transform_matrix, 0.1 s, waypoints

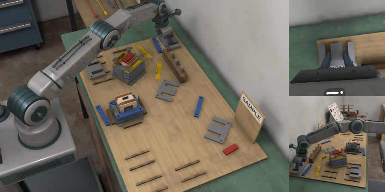R 773 336 35, 34 1 -94, -4 -100 -3, 38. Base. Camera 143 -849 1138, 25 61 -76, 92 -39 -1
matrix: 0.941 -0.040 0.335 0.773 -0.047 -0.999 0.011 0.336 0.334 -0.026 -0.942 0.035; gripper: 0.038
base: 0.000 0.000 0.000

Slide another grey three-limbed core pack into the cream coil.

matrix: 0.940 -0.041 0.338 0.753 -0.048 -0.999 0.013 0.322 0.337 -0.028 -0.941 0.093; gripper: 0.000
